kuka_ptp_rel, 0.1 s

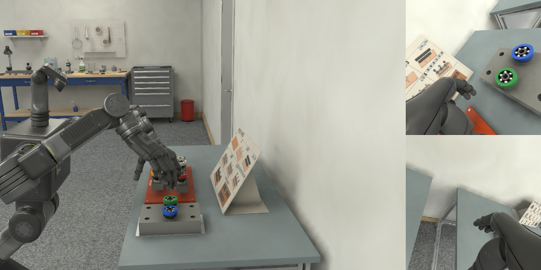R joints 134 71 -97 101 -103 96 -128, 474 -432 320, 0 0 -100, 88 -47 0, 96, tips 15 -12 123, 21 106 124, 4 106 125, -13 107 122, -28 104 102. L joints 102 35 -89 113 65 -71 58, 490 47 145, -1 0 -100, -91 41 1, 75, tips 15 -2 125, 24 -91 126, 6 -92 126, -10 -40 66, -22 -39 59. Torso joints 226. Base. Camera 535 -1391 706, 7 96 -26, 100 -8 -1

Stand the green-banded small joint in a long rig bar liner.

R: PTP_REL {A1 0.07, A2 -0.02, A3 0.04, A4 0.01, A5 0.02, A6 0.08, A7 0.01}
L: PTP_REL {A1 0.47, A2 -4.23, A3 -0.73, A4 -2.69, A5 -0.69, A6 -0.65, A7 2.54}
L: GRIP(74.6)
